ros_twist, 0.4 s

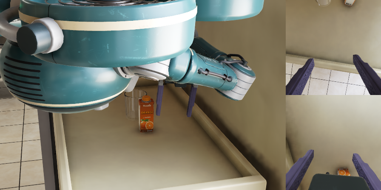R 339 -89 1134, 2 12 -99, -59 80 9, 80. L 292 237 1200, 14 -13 -98, -50 -87 4, 80. Camera -660 -596 1631, 79 49 -37, 52 -85 0

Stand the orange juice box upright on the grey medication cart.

right_twist: {linear: {x: 0.000, y: -0.002, z: -0.001}, angular: {x: 0.03, y: 0.12, z: -0.97}}
right_gripper: {position: 0.080}
left_twist: {linear: {x: 0.101, y: -0.097, z: -0.123}, angular: {x: -0.45, y: -0.47, z: -0.05}}
left_gripper: {position: 0.080}
